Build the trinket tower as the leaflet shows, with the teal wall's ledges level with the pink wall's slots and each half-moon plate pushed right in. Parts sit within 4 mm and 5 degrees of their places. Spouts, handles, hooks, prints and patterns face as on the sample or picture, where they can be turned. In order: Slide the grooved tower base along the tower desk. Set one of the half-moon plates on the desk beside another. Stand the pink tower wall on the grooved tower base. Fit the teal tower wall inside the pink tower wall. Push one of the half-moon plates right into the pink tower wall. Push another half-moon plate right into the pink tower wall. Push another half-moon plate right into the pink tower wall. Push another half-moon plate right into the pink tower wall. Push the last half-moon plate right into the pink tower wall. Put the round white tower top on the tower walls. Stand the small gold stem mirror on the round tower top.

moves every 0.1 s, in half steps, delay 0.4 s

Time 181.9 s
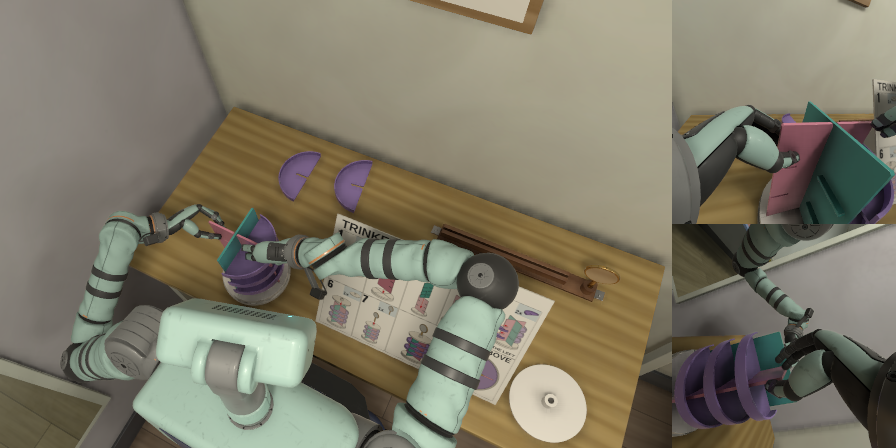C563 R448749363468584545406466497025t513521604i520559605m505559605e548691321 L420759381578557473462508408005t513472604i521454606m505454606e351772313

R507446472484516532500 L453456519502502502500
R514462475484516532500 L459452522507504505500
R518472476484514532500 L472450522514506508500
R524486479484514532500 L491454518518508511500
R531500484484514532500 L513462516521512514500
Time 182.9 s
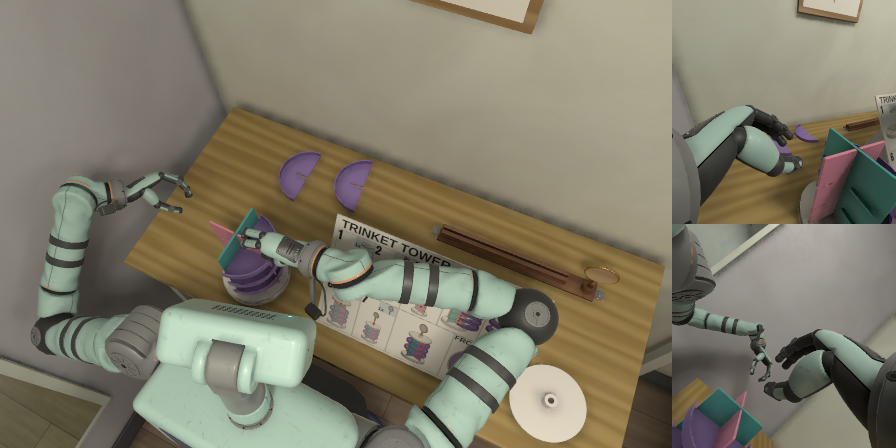C563 R453716349439571534437430533030t513518604i520561605m505561606e566710312 L404739391570567476455516412025t513479605i520442606m505442605e341757325

R570568515481518526500 L579498530526516517500e533480575
R558568517478520523500 L581504541526518517500e542480580
R547560520477522519500 L582510554526520517500e553482584
R530550519477524517500 L576518565524520518500e562490580
R515542515476526515500 L565528573521520516500e570504570
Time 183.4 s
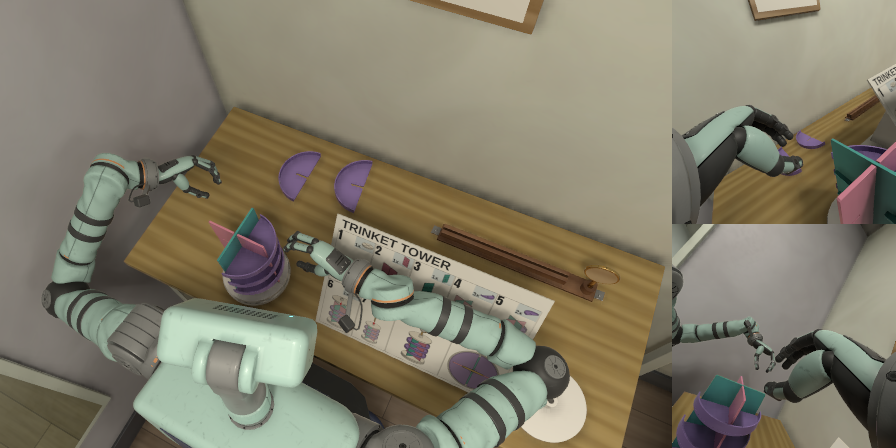C563 R469726351426559532461423551030t513518604i520561605m505561606e576739294 L419737396556582484440526424025t513479605i520442606m505442605e345752343

R498530511476526511500 L551540574521524514500e576516557
R485520509473526509500 L538550572521526512500
R475512507473526509500 L525558565522528510500
R468506504475526509500 L515564556522528510500
R462502503475528507500 L506568550522528510500
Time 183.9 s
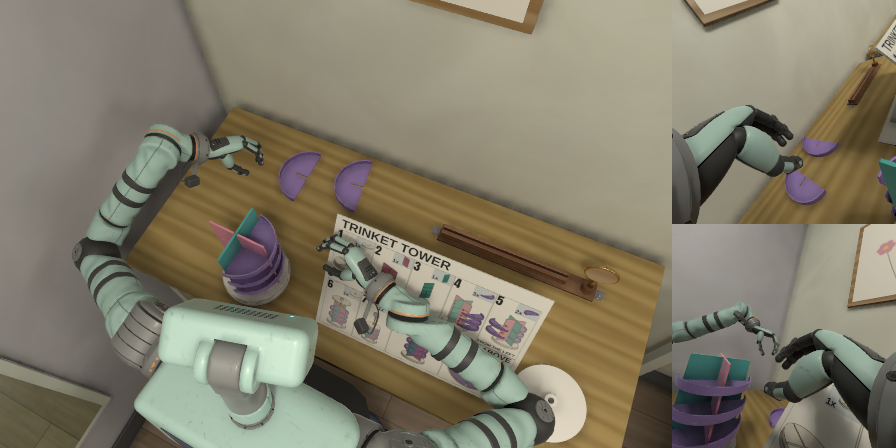C563 R481744357422551537492433574030t513518604i520561605m505561606e572761279 L441742414537593496421529446025t513479605i520442606m505442605e360748364

R458498504475528507500 L500568543522528508500
R454496503475526507500 L495572538522528508500
R452496503475526507500e413510554 L492576534522528508500
R448494504473528507500e423492564 L492582532524528508500
R445492502475526507500e421482564 L491586528524526508500
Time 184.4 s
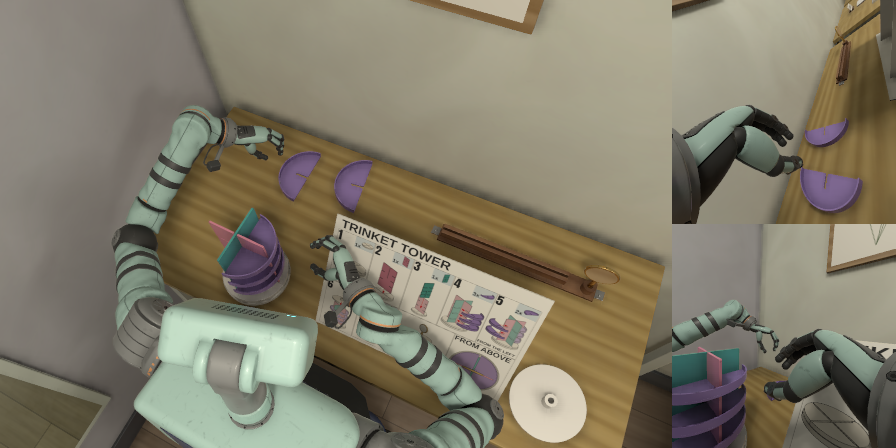C563 R476748359427553542514451586030t513518604i520561605m505561606e552778284 L447756430528596505408528472025t513479605i520442606m505442605e376754372

R443492503475526507500e415478557 L490588522520522506500
R444494505476524505500e420476548 L491584516515518505500
R452498505484516503500e444476537 L493564507511512504500
R466502504490510502500e472480526 L498540500505506503500
R484500503e493484518 L502516500
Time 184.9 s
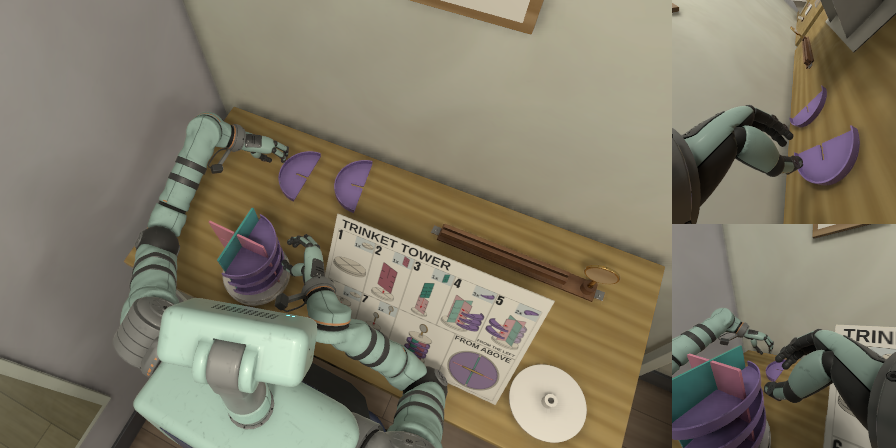C563 R461748361434560546542478588030t513518604i520561605m505561606e527780299 L445781443525595519403524506025t513479605i520442606m505442605e386760372

Re507488513 L502502498
hold
hold
hold
hold
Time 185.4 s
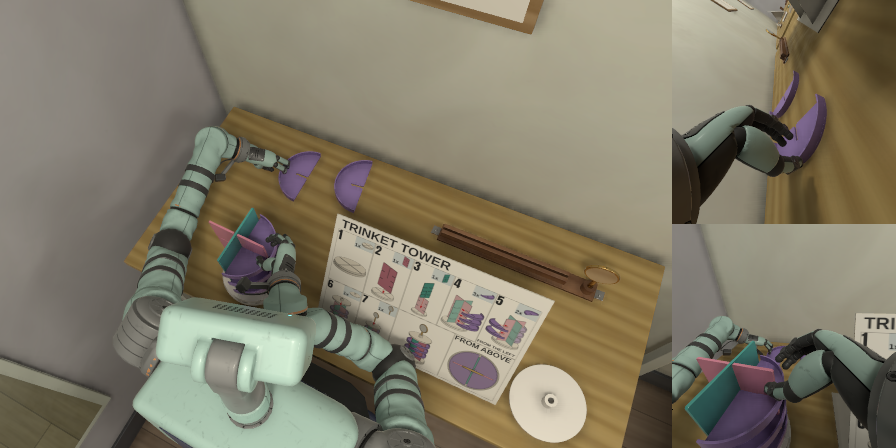C563 R449748363439564546554491584030t513518604i520561605m505561606e514775308 L443797446524594524404521517025t513479605i520442606m505442605e392763372

L502496498
hold
R503498495
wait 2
R493506503500502500500t500501500i500499500m500498500e514486511 L501506496502500500500t500498500i500502500m500501500
R483514509t500505500i500495500m500495500e525474524 L501518496t500494500i500506500m500505500
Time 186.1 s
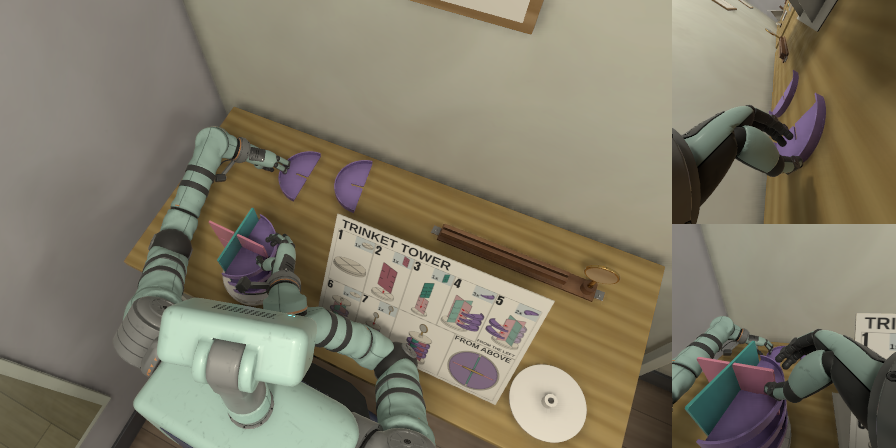C563 R449748363439564546554491584030t513518604i520561605m505561606e515774308 L443797446524594524404520517025t513479605i520442606m505442605e392763372

R480518512m500494500e526470528 L501522496502500502500i500506500
R480518514500500502500t500505500i500495500m500494500e521470526 L501520496t500494500i500507500m500505500
R482516512t500504500i500495500m500494500e517470527 L501510496t500495500i500507500m500505500
R483514509t500504500i500495500m500494500e515470524 Lt500495499i500507499m500505500
R491508504t500504500i500495500m500494500e509480515 Lt500495499i500507499m500505500
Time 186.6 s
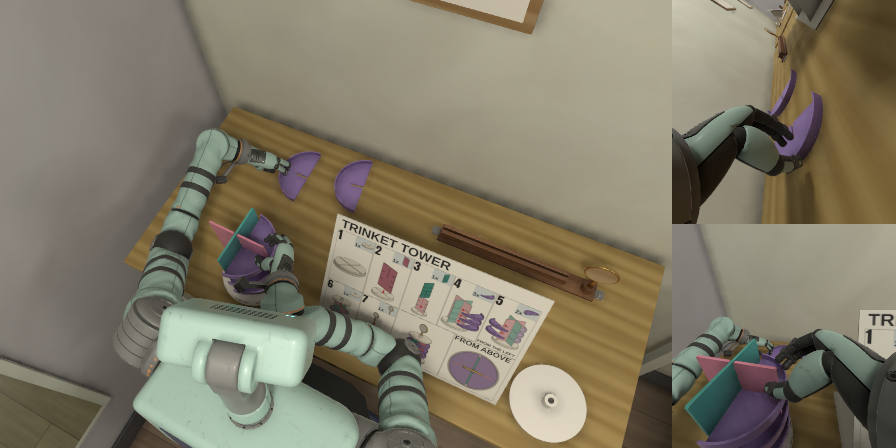C563 R448750364439564547555491583027t513519604i520559605m505559606e517772311 L444799445524594524404520517021t513478605i520444606m505443605e392764372

Rt500504500i500495500m500494500e505490505 Lt500495500i500506500m500505500
Rt500504500i500494500m500494500 Li500504500m500505500
Rt500504500i500494500m500494500 Lt500502500i500499500m500505500
R500498498t499505500i500494500m500499499 Lt500494498i499505498m500502499
Rt499505500 Lt502482492i497510496m499506496
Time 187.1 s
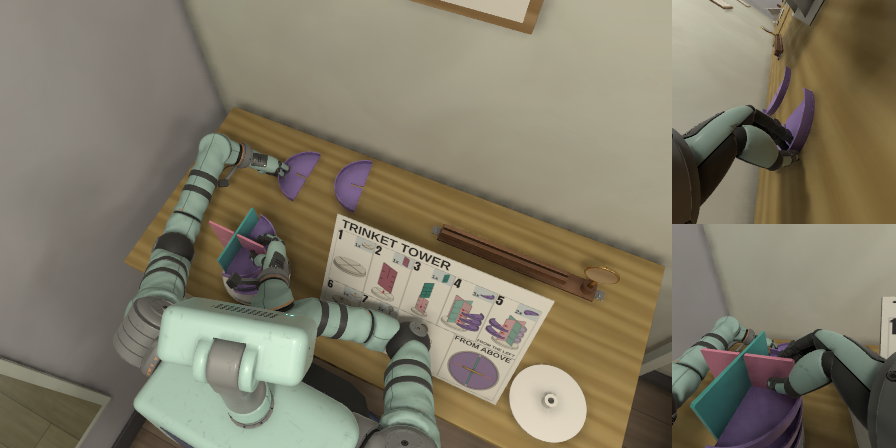C563 R443755368439563547555491583012t513526604i520551605m505550606e521765316 L444802445524594525403520517004t513470604i520454605m505451605e393765371

Rt500501499i499498499m500497498 Lt504471486i496515494m499510493
Rt501511496i497493497m499491497 Lt504470484i495515493m499512492
Rt503522490i496487494m499486493 Li496516493
Rt504529485i496484492m498483491 Lt504472485i496516492m498512493
Rt504528485 Li495515493
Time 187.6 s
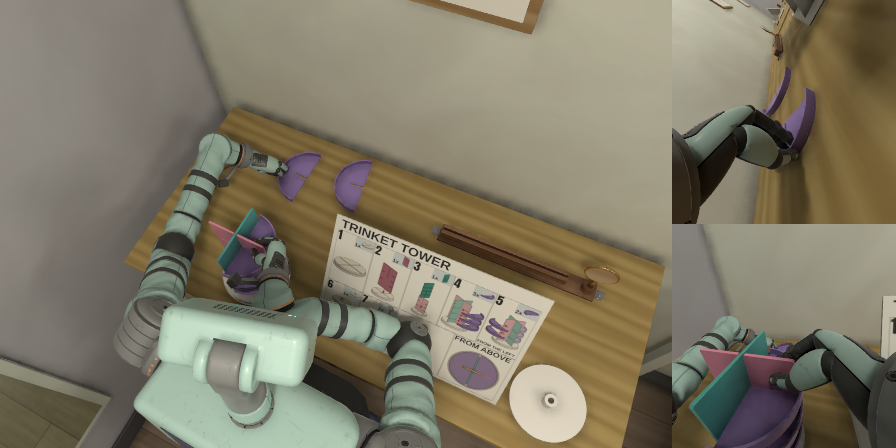C563 R443755368439563547555491583002t513531605i521545606m505546606e521765317 L444802445524594525403520517000t513468604i520457606m505455605e393765371

hold
Lt506471485
Ri498484492
Lt507472485
hold
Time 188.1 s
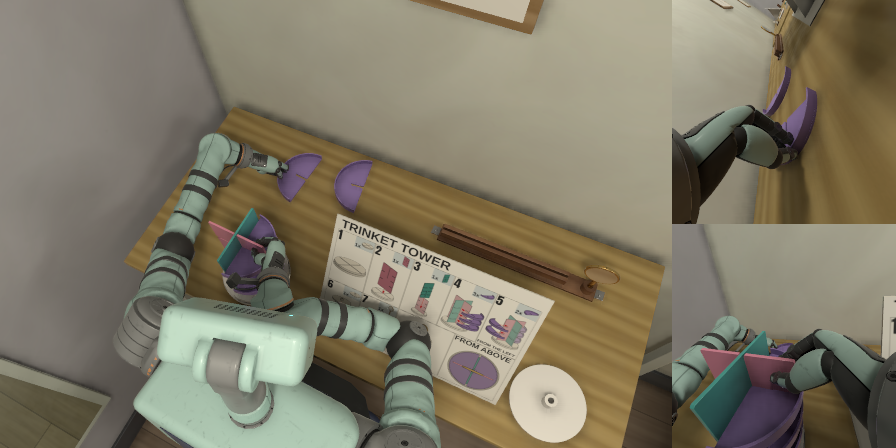C563 R443755368439563547555491583000t513533604i518544605m505544606e521765317 L444802445524594525403520517000t512467604i520458605m504456605e393765371

hold
hold
hold
Ri496485493m497484490
hold
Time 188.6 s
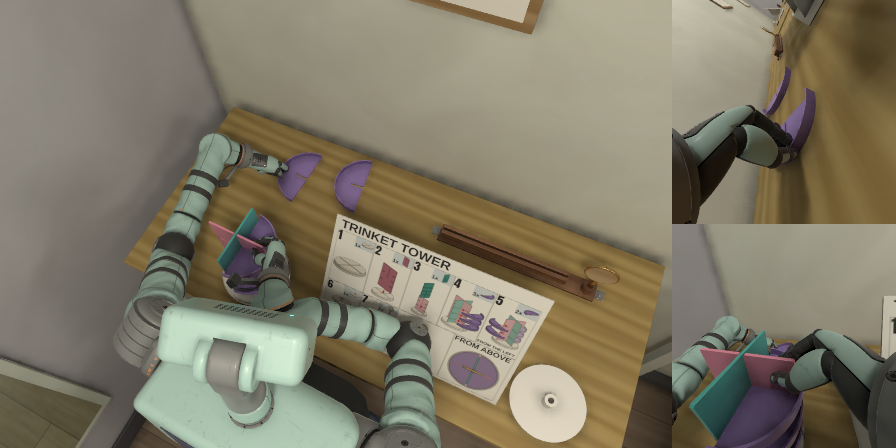C563 R443755368439564547555491583000t513533604i520544605m506544606e521765317 L444802445524594525403520517000t513466604i519457606m505456605e393765371

hold
hold
hold
L501496496
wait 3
R499498496 L501476496
R499502496 L499456494
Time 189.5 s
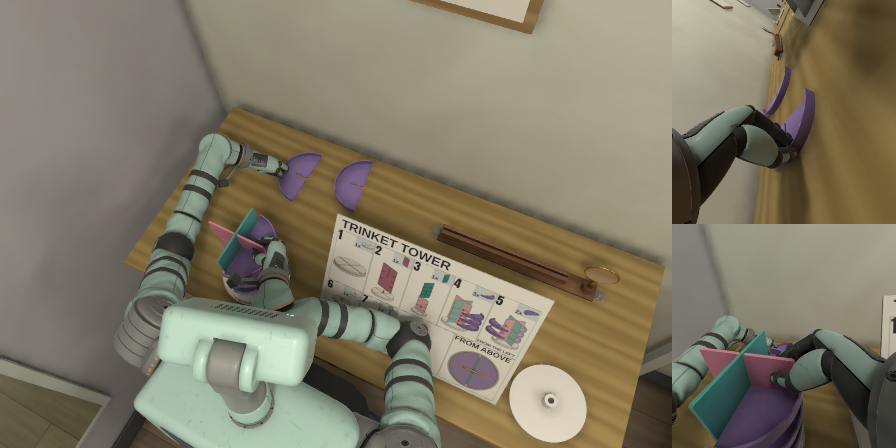C563 R443755368439564547555491583000t514533604i522544605m506544606e521765317 L444802445524594525403520517000t513466604i519457606m505456605e393765371

R499504496 L489440488502500500500
R499504496 L480430479504498499500
L461434465506494499500
L442444454508492500500e431514458
L425456451512492500500
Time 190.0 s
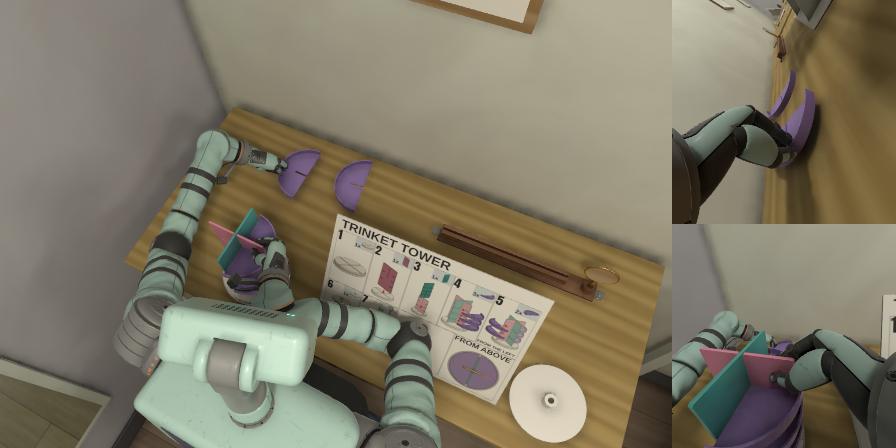C563 R443755368439563547555491583000t514533604i522544606m506544606e521765316 L444798445523594525403519517000t513466604i519457606m505456605e391764371

R500504498 L411468452513492502500
L405476451511492502500
L408484446507496503500
L416490437
L426494425498502500500e445500427
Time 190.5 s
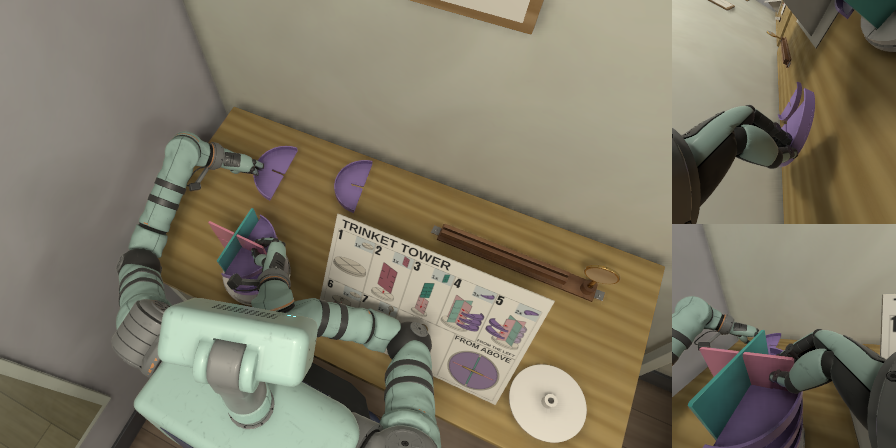C563 R443755368438563547555491583000t515533604i522544606m506544606e522765316 L428782435521591535402517513000t513466604i519457606m505456605e374766362

L436496412494506499500e453500424
L443498407491506498500
L451500404491508498500
L455500403491508498500
L461500404489510498500
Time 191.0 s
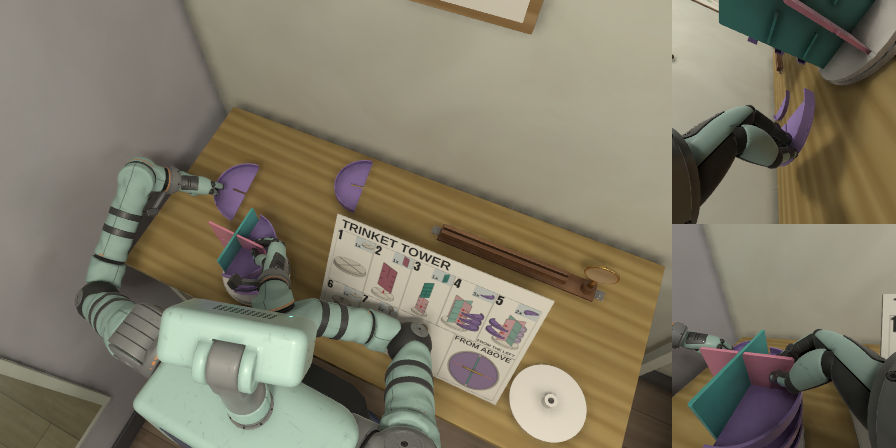C563 R443755368438563547555491583000t515533604i522544606m506544606e522765316 L406780417518591538402515511000t513466604i519457606m505456605e355766343

L466500409489510498500
L478500427491506498500e488494439
L488500447496504499500
L497500472
L498498490498502498500
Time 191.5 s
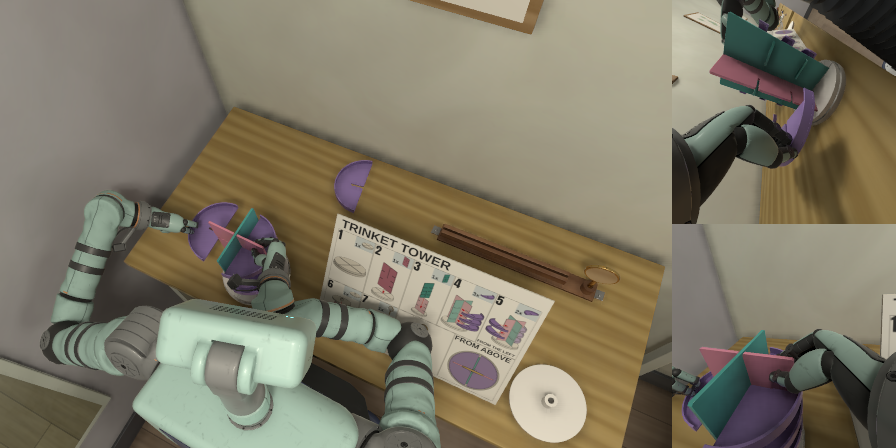C563 R443755368439563547555491583000t515533604i522544606m506544606e522765316 L394780391522593530403518517000t513466604i519457606m505456605e344763320

hold
hold
L502498498
hold
L502496498
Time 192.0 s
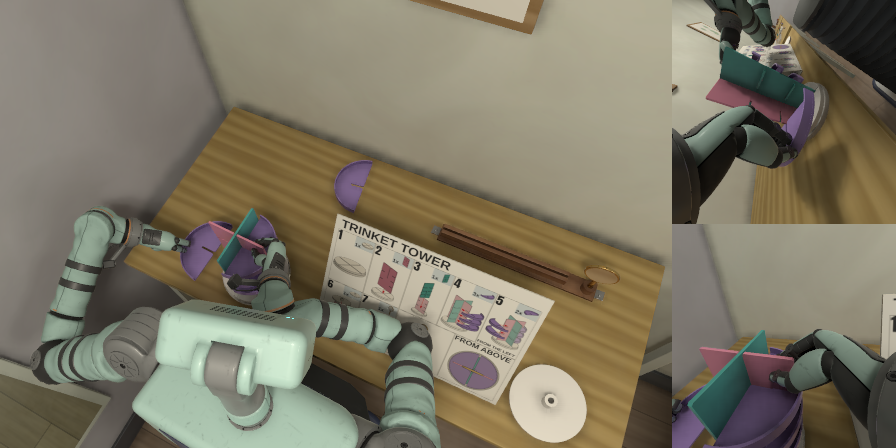C563 R443755368439563547555491583000t515533604i522544606m506544606e522765316 L391781382524594526404519519000t513466604i519457606m505456605e342762310

L513498495501498496500
L525500493500496492500
L527498493501498494500
L521496494
L520496496
L518496497
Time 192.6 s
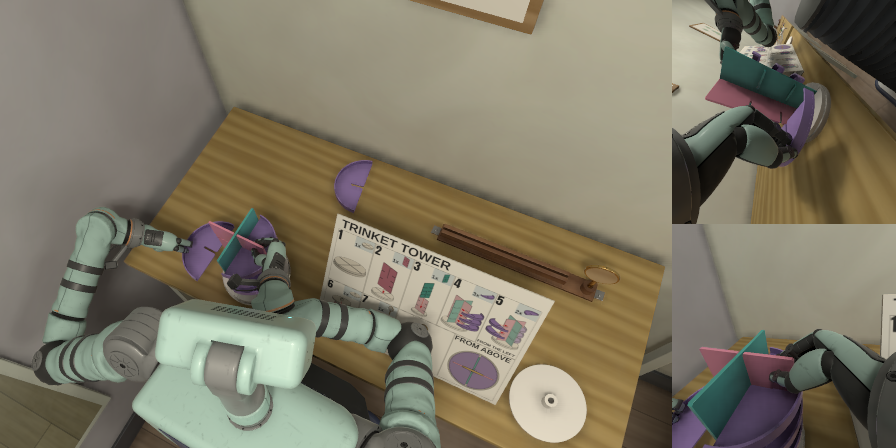C563 R443755368439563547555491583000t515533604i522544606m506544606e522765316 L393781381526593526404521519000t513466604i519457606m505456605e342763310

Ri493484492m497485491 L512498498
hold
L504496497
hold
hold
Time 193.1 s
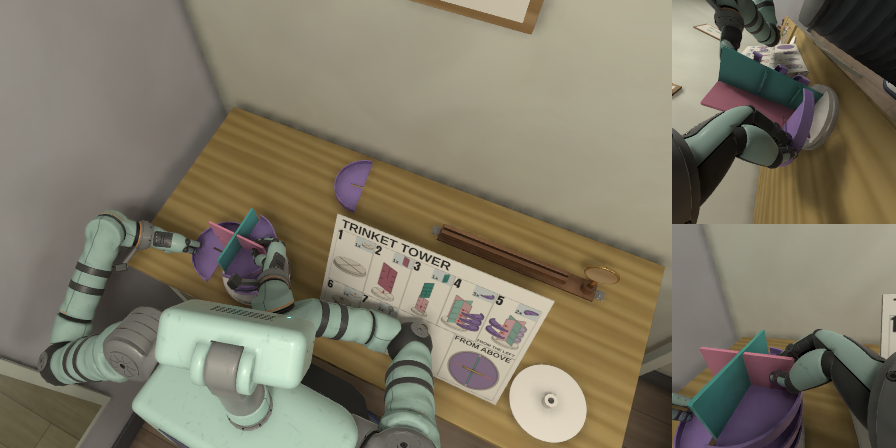C563 R443755368439563547555491583000t515533604i522544606m506544606e522765316 L398781381527593526404523518000t513466604i519457606m505456605e344765310

L502496502500502500500
L505496503500506500500
L510496500
L518496499
L522496496
Rt501526486 L520496496
